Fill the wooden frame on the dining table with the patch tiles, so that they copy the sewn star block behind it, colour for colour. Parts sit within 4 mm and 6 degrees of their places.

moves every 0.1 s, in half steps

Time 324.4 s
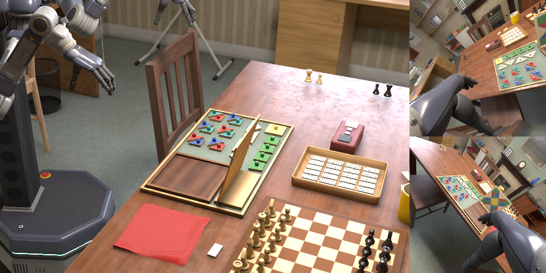C530 R421693641500600500600500496096t515488623i521606624m504606625r487607622l472604602e349703637 L478674733500600500400500504096t515512623i521394624m504394625r487393622l472396602e397677740

R498498503 L498498503
R498494503 L498494503
R499482502e500484500 L499482502e500484500
R499466502e499468502 L499466502e500468500
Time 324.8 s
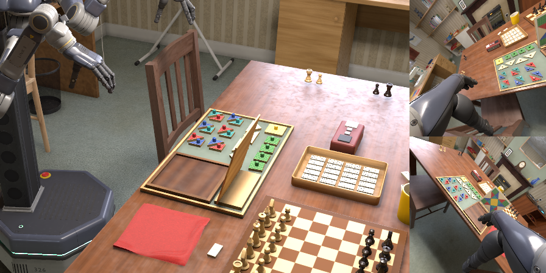C530 R421690641500600500600500496096t515488623i521606624m504606625r487607622l472604602e350701637 L478672733500600501400500504096t515512623i521394624m504394625r487393622l472396602e398675740

R496454502e500456500 L496454502e500456500
R496446502e503450495 L495446504e503450499
R499450502e505454496 L496450502e503454499
R499458502e502462501 L499460502e502460501
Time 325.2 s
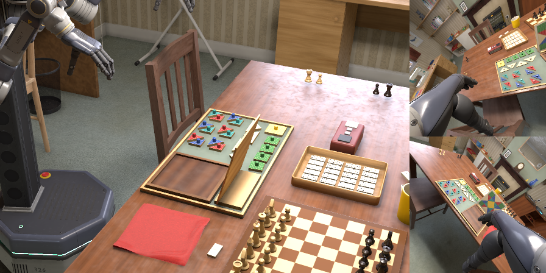C530 R421680641500600500600500496096t515488623i521606624m504606625r487607622l472604602e350691636 L478661733500600500400500504096t515512623i521394624m504394625r487393622l472396602e398665740

R499458502e500460500 L499460502e500460500
R498460503e500462500 L498460503e500460500
R498460503e500464500 L498460503e500462500
R498460503e499464502 L498462503e500464500
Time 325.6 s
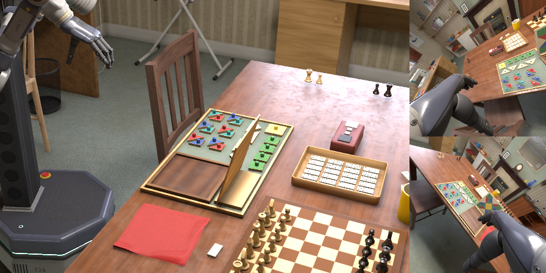C530 R421671641500600500600500496096t515488623i521606624m504606625r487607622l472604602e350682636 L478652733500600500400500504096t515512623i521394624m504394625r487393622l472396602e398656740

R499468502e497468505 L498468503e497468501
R497484501e496484507 L496484502e497482501
L497496501
R498498503
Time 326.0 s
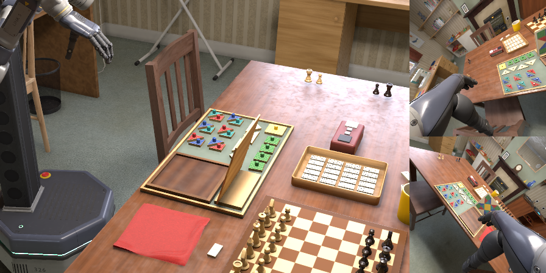C530 R421668641500600500600500496096t515488623i521606624m504606625r487607622l472604602e349678637 L478650733500600501400500504096t515512623i521394624m504394625r487393622l472396602e397652740

hold
hold
hold
B501498499
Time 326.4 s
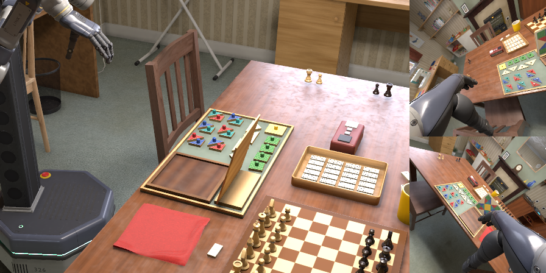C530 R421668641500600500600500496096t515488623i521606624m504606625r487607622l472604602e349678637 L478650733500600500400500504096t515512623i521394624m504394625r487393622l472396602e398652740

B504492498
B507485496
B510477494
L501500496 B513470492
